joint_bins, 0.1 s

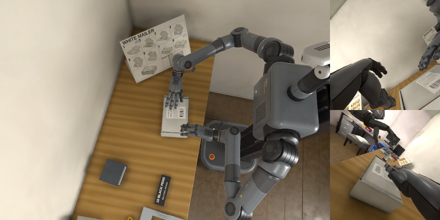R joints 24 50 -37 102 95 -58 -58, 506 -117 75, 2 22 -97, 9 97 22, 27, tips 58 103 74, 33 142 97, 6 150 105, -22 144 97. L joints 26 61 -80 144 127 90 -84, 415 108 161, 76 0 -65, -65 -3 -76, 67, tips 17 -5 123, 27 -88 125, 6 -89 124, -16 -87 121. Torso joints 722. Base. Camera 486 406 1309, 6 -33 -94, -99 -15 -1

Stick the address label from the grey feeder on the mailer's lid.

126 130 128 132 127 129 130 73 128 128 128 128 128 128 128 128 128 128 128 128 158 127 103 130 142 142 141 186 128 128 128 128 128 128 128 128 128 128 128 128 127 128 128 128
